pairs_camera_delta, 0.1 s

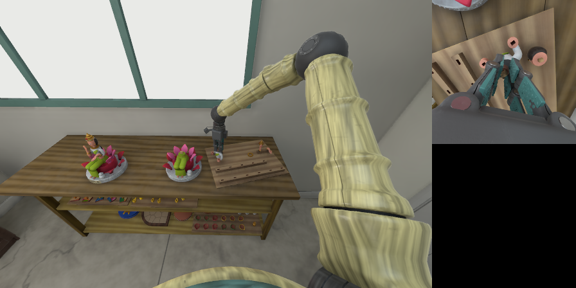R 17 26 952, 1 79 61, 36 -57 74, 13. Base. Head -19 38. Camera 703, 0 -79 -61

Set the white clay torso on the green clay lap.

position x=-23 y=-28 z=-32 rotation rx=+0.0 ry=-4.0 rz=-3.0 grip=-7
